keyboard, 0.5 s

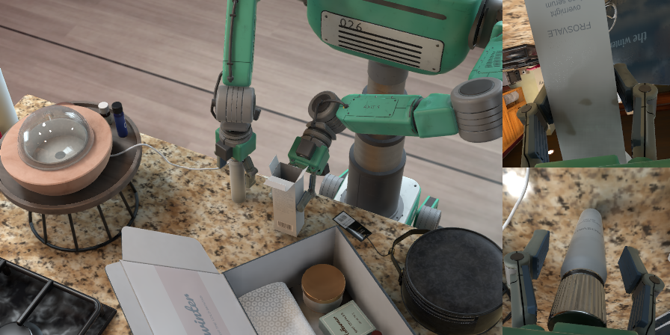R -77 1293 1162, -4 100 5, 75 7 -66, 71. L 33 1268 1058, -45 38 -81, 87 0 -49, 52. Camera 1386, -2 74 67, 100 3 0

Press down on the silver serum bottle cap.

R> d2 r86 w9 x1 L> f18 z37
